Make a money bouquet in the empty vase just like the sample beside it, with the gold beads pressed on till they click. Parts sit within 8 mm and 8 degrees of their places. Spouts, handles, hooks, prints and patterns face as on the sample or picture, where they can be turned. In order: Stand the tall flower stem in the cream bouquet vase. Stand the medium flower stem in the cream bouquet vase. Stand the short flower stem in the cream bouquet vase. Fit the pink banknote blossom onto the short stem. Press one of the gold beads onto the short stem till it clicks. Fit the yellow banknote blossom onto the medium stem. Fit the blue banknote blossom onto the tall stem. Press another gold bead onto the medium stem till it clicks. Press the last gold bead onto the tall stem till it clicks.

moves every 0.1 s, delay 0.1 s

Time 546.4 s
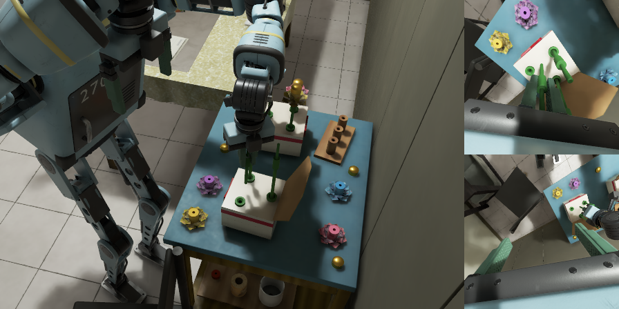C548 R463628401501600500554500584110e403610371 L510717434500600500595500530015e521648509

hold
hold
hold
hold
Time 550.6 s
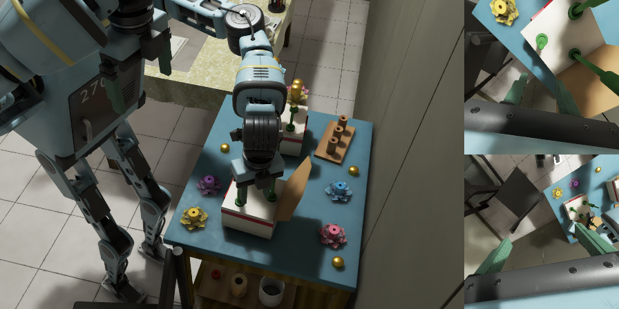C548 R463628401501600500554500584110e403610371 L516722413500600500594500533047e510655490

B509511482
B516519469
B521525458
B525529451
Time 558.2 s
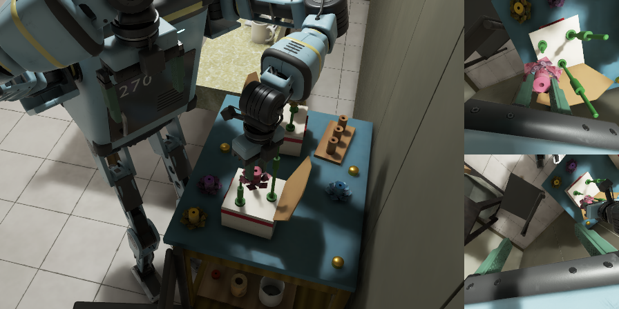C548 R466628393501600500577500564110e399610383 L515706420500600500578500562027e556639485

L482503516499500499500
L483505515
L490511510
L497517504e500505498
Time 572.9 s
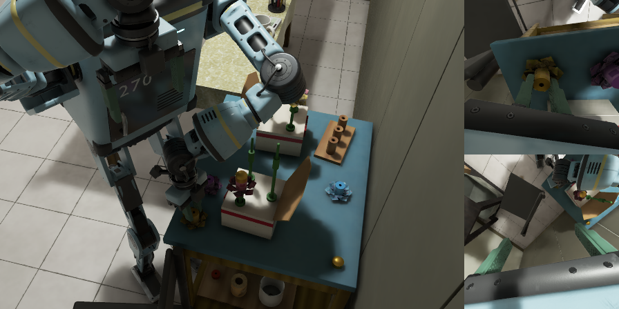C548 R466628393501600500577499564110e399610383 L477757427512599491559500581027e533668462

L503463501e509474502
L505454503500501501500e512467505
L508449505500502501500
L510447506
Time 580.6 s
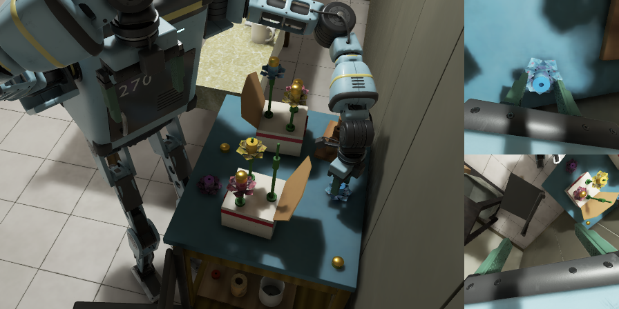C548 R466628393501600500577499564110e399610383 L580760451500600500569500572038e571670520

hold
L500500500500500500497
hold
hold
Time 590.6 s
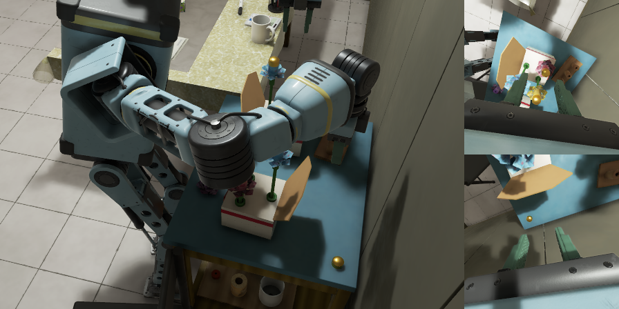C548 R563691416506600497542500591047e498638373 L547679527500600500600500492047e513632596

R515544474500513498500
R513545475499512498500
R511546476500510498500
R509547478501507498500
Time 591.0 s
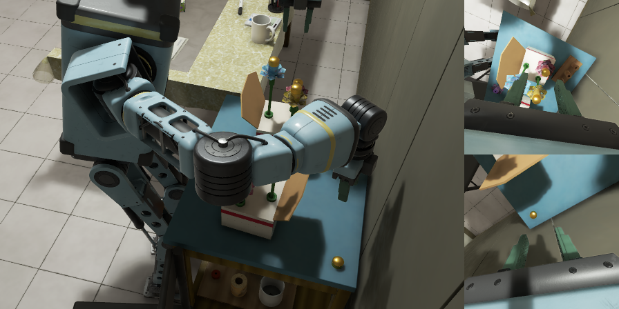C548 R569710405508600496558499582047e498646371 L547679527500600500600500492047e513632596

R506549479501506499500
R505550480500506499500e501517500
R503550483500507498500e504517502
R502550487500506498500e504519503
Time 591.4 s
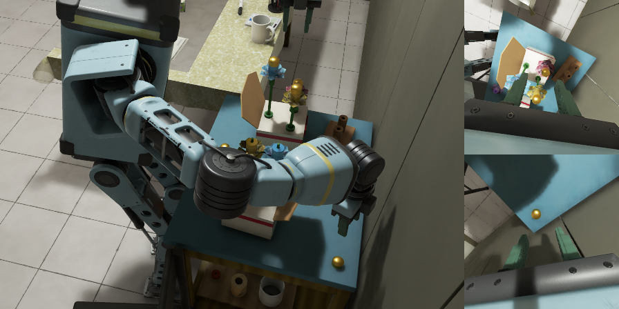C548 R572732396509600496566497575047e499655371 L547679527500600500600500492047e513632596

R501551491500501500500e507521506
R500549495499496501500
R500538500498492501500
R500525502498490501500
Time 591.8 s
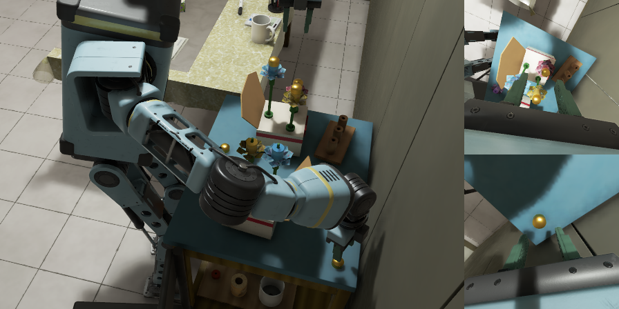C548 R572752394508600495563499578047e503664375 L547679527500600500600500492047e513632596

R500513502499493500500
hold
hold
hold
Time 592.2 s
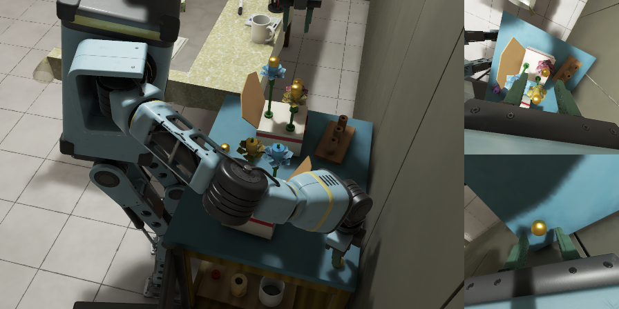C548 R572756394508599495558500582047e503665376 L547679527500600500600500492047e513632596

R500508499
R500516499
R499519499
R499517499
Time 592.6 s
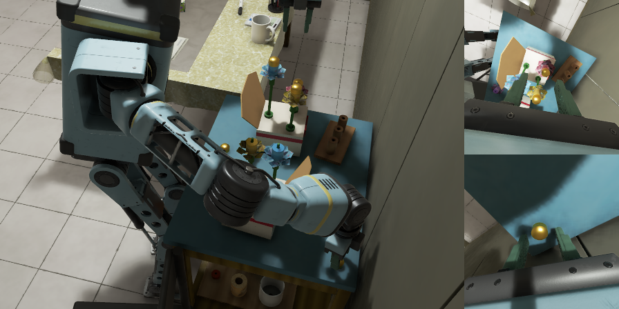C548 R572761394508600495558500582047e504668377 L547679527500600500600500492047e513632596

R499511498
hold
hold
R500499500500500500474
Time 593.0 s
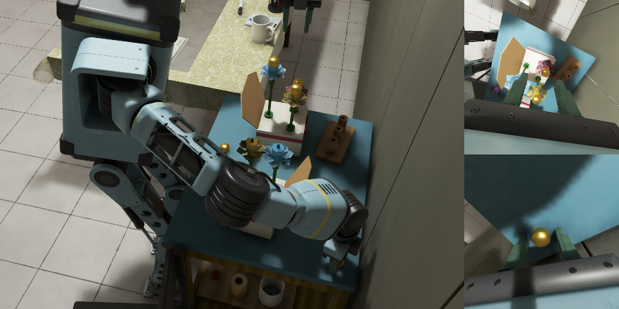C548 R571764393508599494558500582047e504670377 L547679527500600500600500492047e513632596

hold
R500500500
hold
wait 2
R500490500500501500490
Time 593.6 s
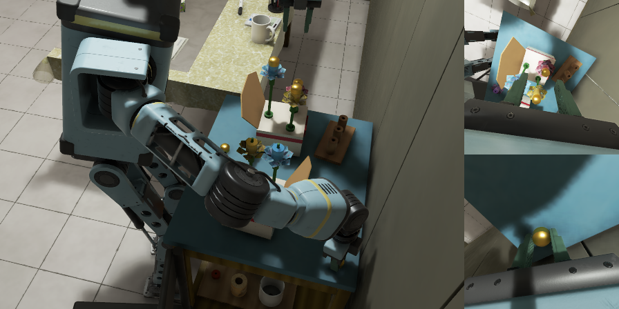C548 R572764393508599495558500582029e504670377 L547679527500600500600500492047e513632596

R500477500500503500500
R501463499502508499500
R500455500504511498500e488477486
R498450504504507499500e488475487
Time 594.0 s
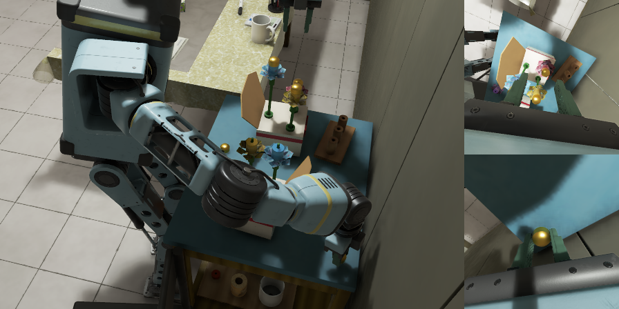C548 R572752393509599496564497577029e501662373 L547679527500600500600500492047e513632596

R497449510503501501500
R496451518502498501500
R493453524500498501500
R490457528499499501500
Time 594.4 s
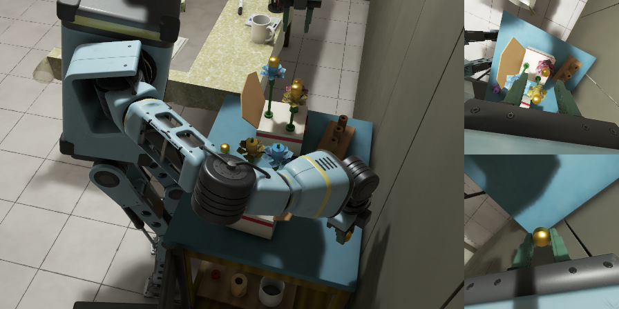C548 R570731399509600499566494575029e497653370 L547679527500600500600500492047e513632596

R489459531499499501500
R486462533499499501500e502481504
R484464535
R481467537
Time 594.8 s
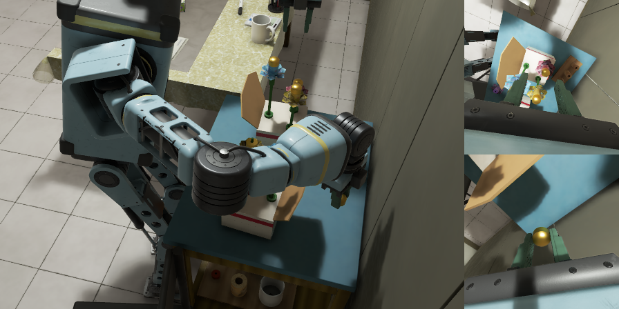C548 R564713412509600498565496576029e497646371 L547679527500600500600500492047e513632596

R478469537500499501500
R474471536
R471474535500499500500
R466478533500498500500e500484505
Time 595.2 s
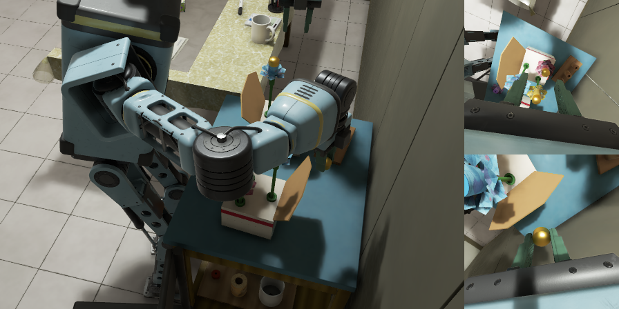C548 R554700428508600497564497577029e498640373 L547679527500600500600500492047e513632596

R461481530499498500500
R456486525499498501500
R453491520499497501500
R452495515499497501500
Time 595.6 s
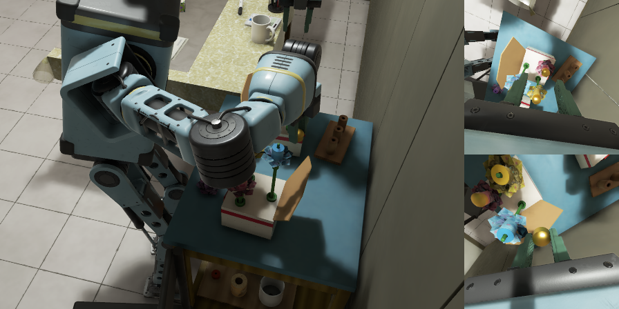C548 R536693440508600496561498579029e497635374 L547679527500600500600500492047e513632596

R453498511499497501500e494492498
R461500507499497501500e495492499
R474501505
R487502502
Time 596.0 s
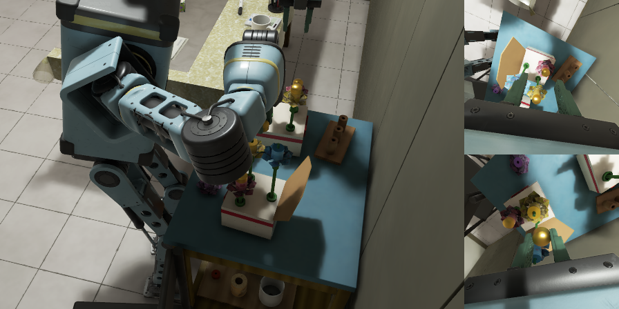C548 R518692444508599494558500582029e496632373 L547679527500600500600500492047e513632596

hold
R500500500
hold
R500501501
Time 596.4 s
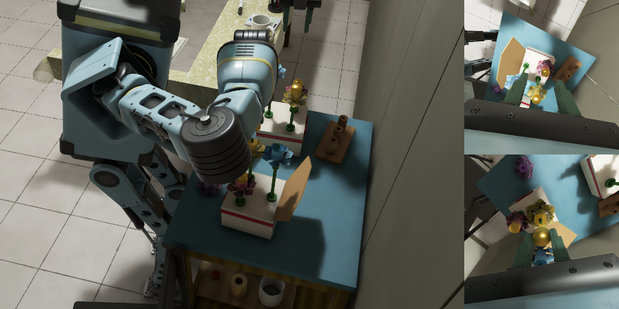C548 R516692445508600494558500582029e495632373 L547679527500600500600500492047e513632596

R499509501499499499500
R498518502
R498522502499500499500
R499521501
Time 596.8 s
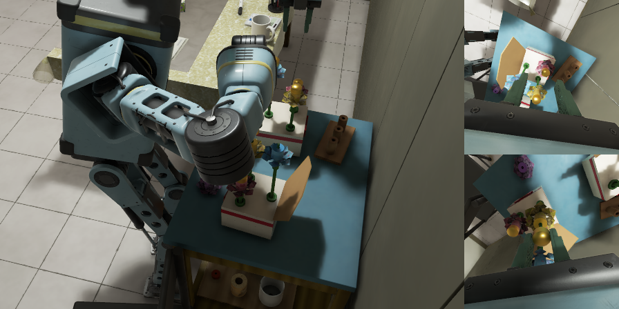C548 R515698445509599493557500582029e498634374 L547679527500600500600500492047e513632596

R500517500
R500514500
R499512500
R500511500
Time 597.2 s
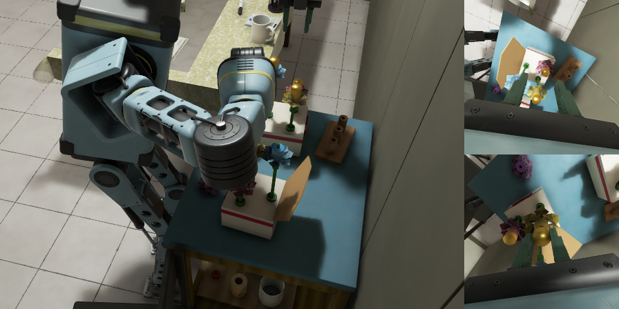C548 R515705445510599493557500582029e499638375 L547679527500600500600500492047e513632596

R500512500e502503501
R500515499
R500516499
hold
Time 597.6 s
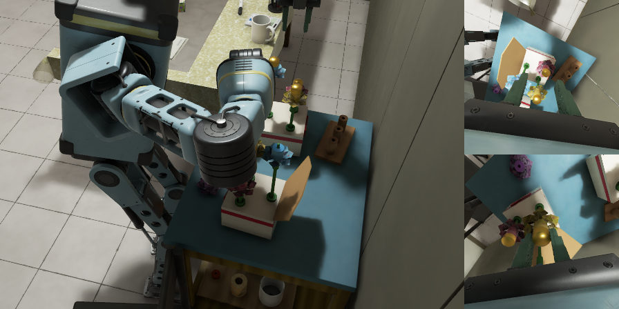C548 R515705446511599493557500582029e500637375 L546679527500600500600500492047e513632596

R499514498
hold
hold
hold
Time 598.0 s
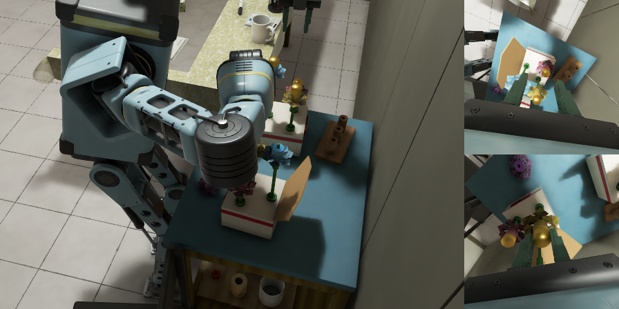C548 R515706446511599493557500582029e500638375 L547679527500600500600500492047e513632596

hold
R500507498
R500502498
R500500498
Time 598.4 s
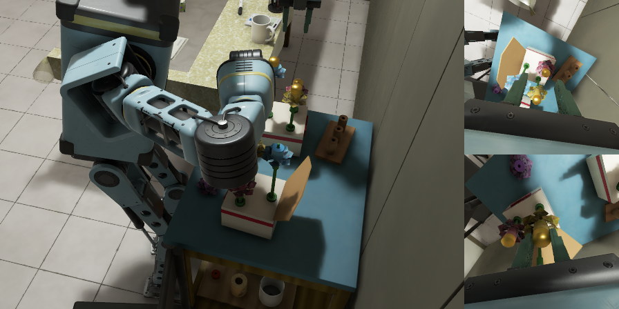C548 R515706446510599493557500582029e500638375 L547680527499600500600501492047e513632596

R501499499500500501518
hold
R500500500500500500500
R500500500
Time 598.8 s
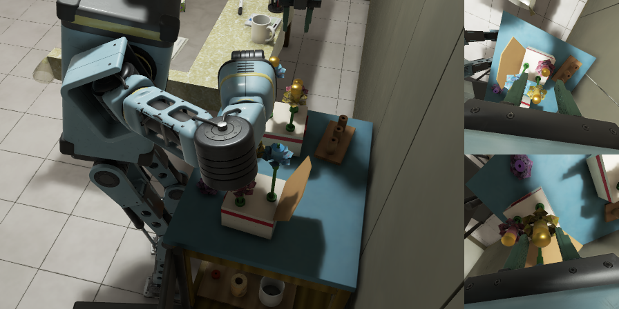C548 R515705445510599493557500582047e499638374 L547679527500600500600500492047e513632596

R500499500
R500490500
R500481502500499500500
R498474510500495500500
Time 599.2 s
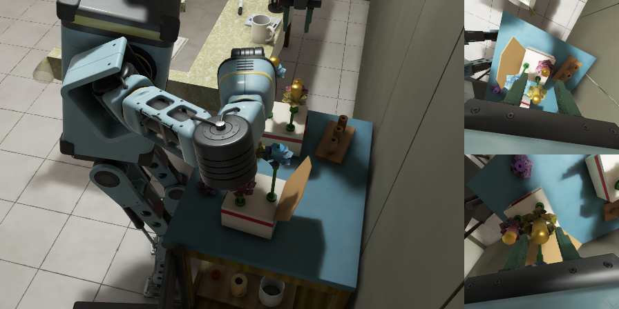C548 R515701446510599494557500582047e498636374 L547679527500600500600500492047e513632596

R495473520499491500500e509478518
R491481533499489499500e519477531
R487492543499487499500e527481540
R484508546499487499500e532489548
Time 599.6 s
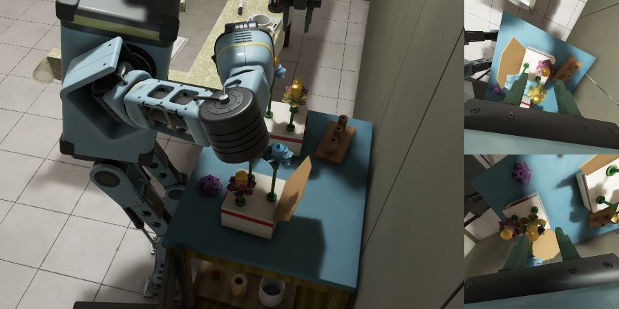C548 R512693459512599494543501590047e506627387 L547679527500600500600500492047e513632596

R483521545500490499500e532497552
R484531541501492499500e530506552
R485537535501492499500
R486544530500493498500
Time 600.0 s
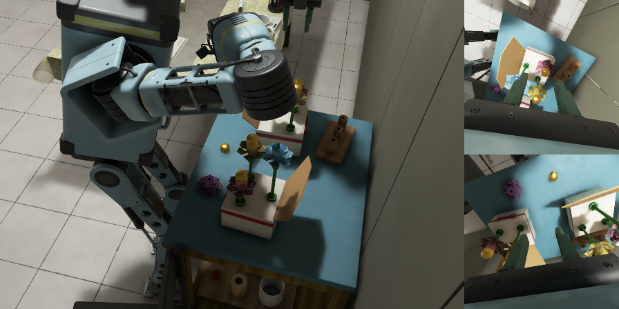C548 R505705476515599495530501595047e519629409 L547679527500600500600501492047e513632596

R488546526500494498500
R489549522501494499500
R490550519501493499500e512534536
R492551516501493498500e508535534
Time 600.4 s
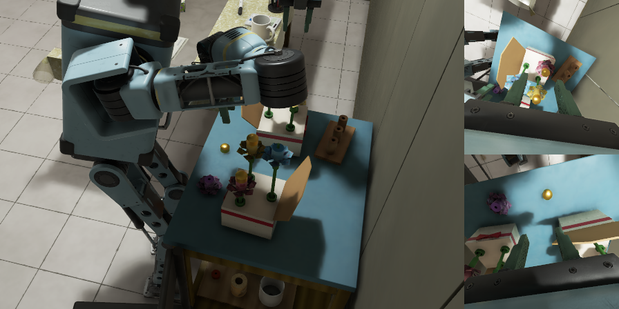C548 R500726486517598496521500598047e526642428 L547679527500600500600500492047e513632596

R493552513500494498500e506537529
R495552512500494499500
R497549510500494499500
R499539507500495499500
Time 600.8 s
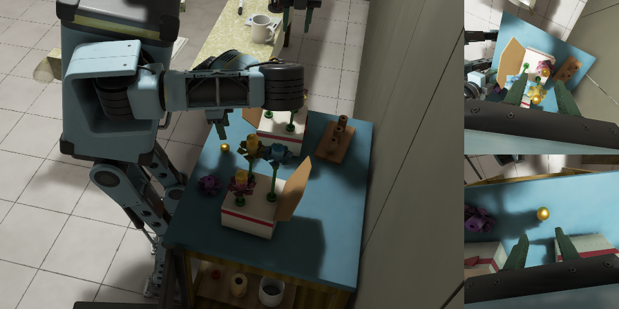C548 R498748491520598497512500599047e528659439 L547679527500600500600500492047e513632596

R500527504500497500500
R500513502
R500504501
hold
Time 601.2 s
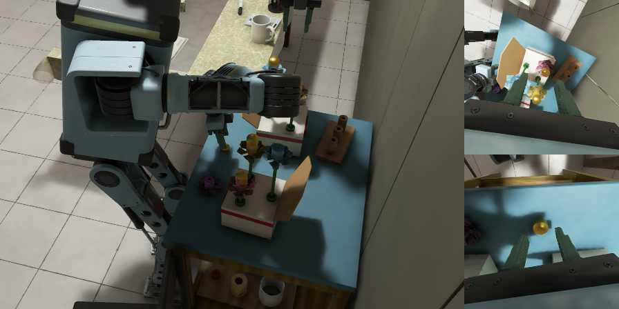C548 R498756493520598498509500600047e527664441 L547679527500600500600500492047e513632596

hold
R501508499
R502516499
R502519500
R501517500
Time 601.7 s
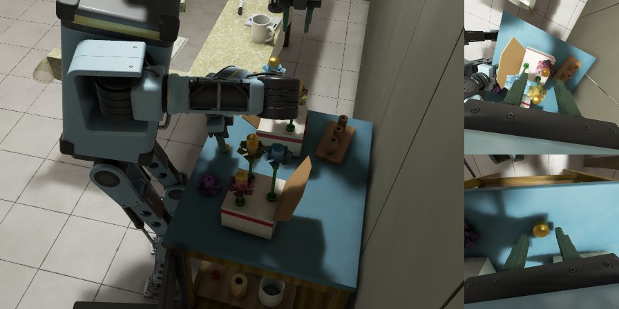C548 R499760492520598498509500600047e527668442 L547679527500600500600500492047e513632596

R501510500
hold
R500500500
R500500500500500500474
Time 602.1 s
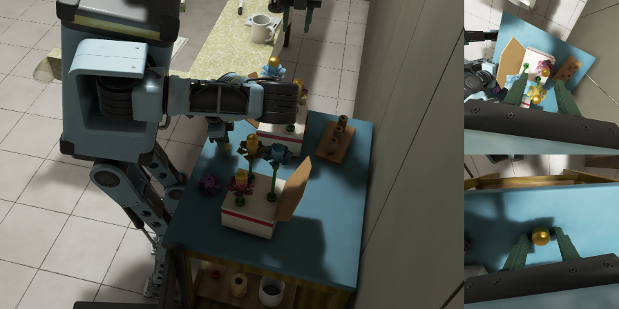C548 R499764492520598498509500600047e527670442 L547679527500600500600500492047e513632596

hold
hold
hold
hold
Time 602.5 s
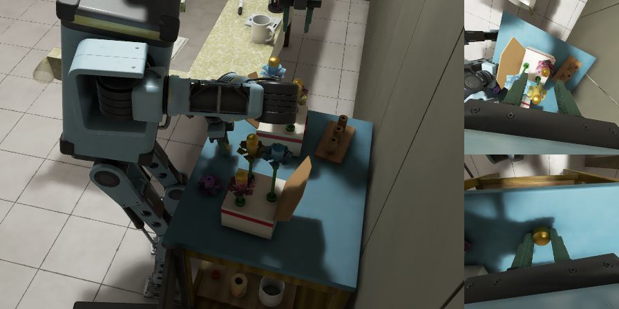C548 R499764492520598498509500600029e527670442 L547679527500600500600500492047e513632596

hold
R500489500
R499476499
R499462496e503469492
R500453493e503461487
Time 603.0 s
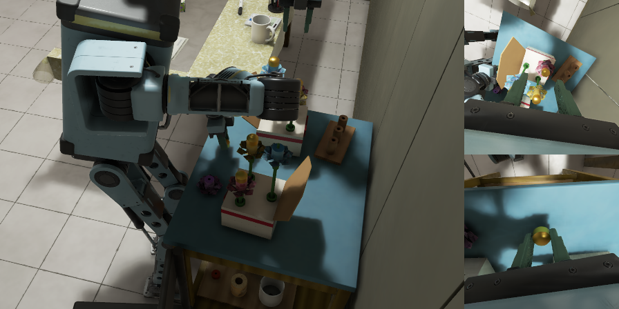C548 R499754492520598498509500600029e528663440 L547679527500600500600500492047e513632596

R503448489500500501500e501457480
R505449486e498458474
R509449483500500501500e494457467
R512451480500499502500e489458461
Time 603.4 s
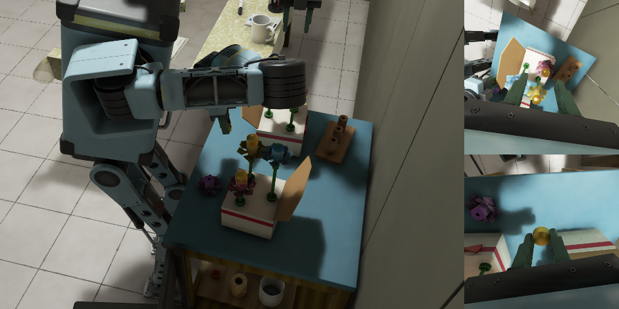C548 R501731486519598499509500600029e527644429 L547679527500600500600500492047e513631596

R516454477499499502500
R519455474
R521458471
R523461468499500500500
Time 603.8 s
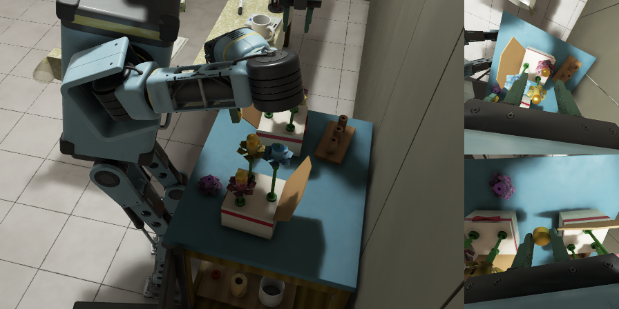C548 R508712475517598499508500600029e519629408 L547679527500600500600500492047e513632596

R523464465
R522466463499501499500
R521468460500502499500e464494454
R520471458500502499500e462498455
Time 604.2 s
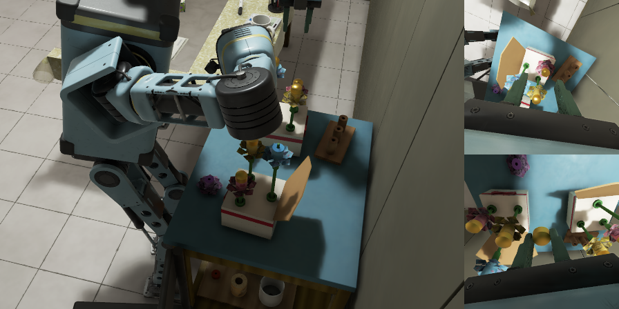C548 R518696459518598498509500600029e504625386 L547679527500600500600500492047e513632596

R519473456
R519474455500501499500
R519476455
R518478457499500499500
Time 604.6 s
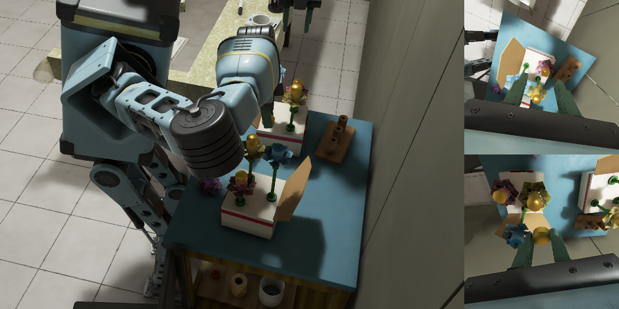C548 R526685440519598499510499599029e488629369 L547679527500600500600500492047e513632596

R514483466498499499500e479508484
R510489476e486503490
R505494488499499500500
hold
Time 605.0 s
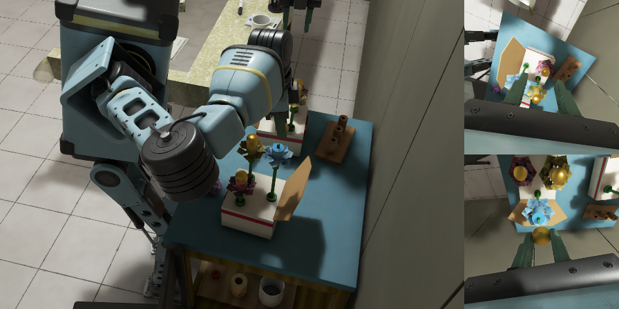C548 R530680429520598498509500600029e481632364 L547679527500600500600500492047e513631596

hold
hold
R498510501
R497519501500500499500
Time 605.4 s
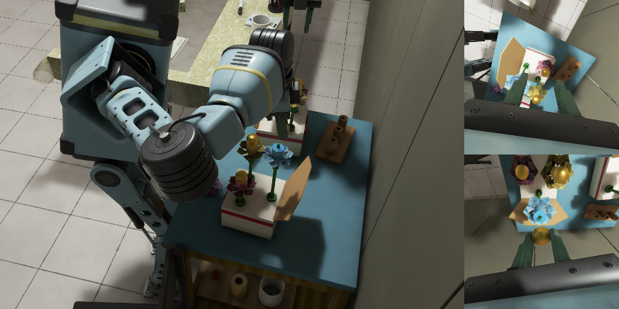C548 R530681429520598498509500600029e482632364 L547679527500600500600500492047e513631596

R497523501
R499520501
R499517500
R500514500
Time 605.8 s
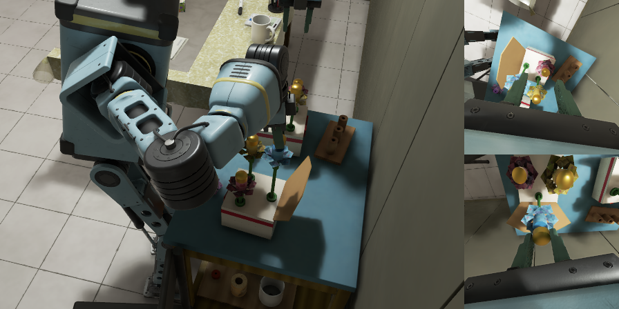C548 R529690430520598498509500600029e482636363 L547679527500600500600500492047e513631596

R500513500
R500512500
R499513500e501501500
R499517499
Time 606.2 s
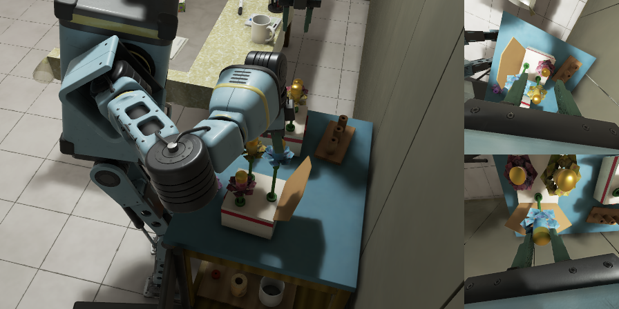C548 R529692430522598498509500600029e482636363 L547679527500600500600500492047e513631596

R499518498
hold
R499514498
hold
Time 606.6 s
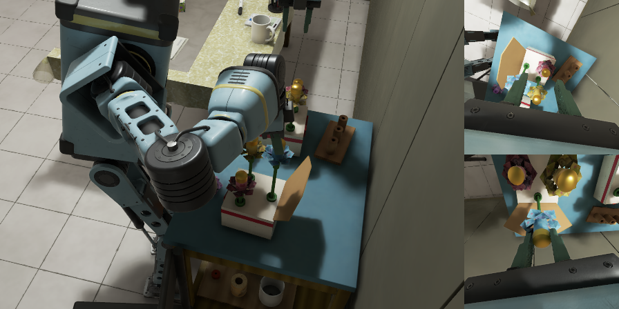C548 R529694430522597498509500600029e482637363 L547679527500600500600500492047e513632596

R499512499
R499507499
R499502498500500502490
R500500498
R500499499500500502518
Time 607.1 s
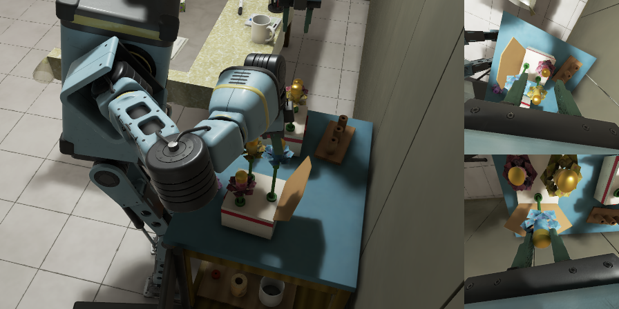C548 R529694430522598498509500600029e482637363 L547679527500600500600501492047e513632596

hold
hold
R500500500500500500500
R500498500
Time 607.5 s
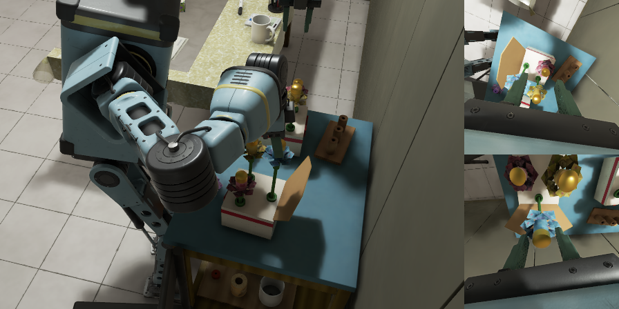C548 R529693430520598498509500600047e483637363 L547679527500600500600500492047e513632596

R500489500500500501500
R499480499500500502500
R494479491500500504500
R487482481501500505500
